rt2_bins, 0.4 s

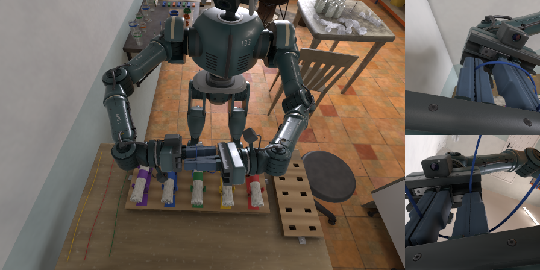R 584 -70 328, -9 100 0, -82 -8 -57, 0. L 630 -121 341, 9 -100 0, -88 -8 -46, 0. Base. Camera 838 -95 771, -56 1 -83, -2 100 2

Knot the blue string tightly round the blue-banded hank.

0 128 128 128 128 128 128 255 131 125 93 126 157 128 254 128 128 128
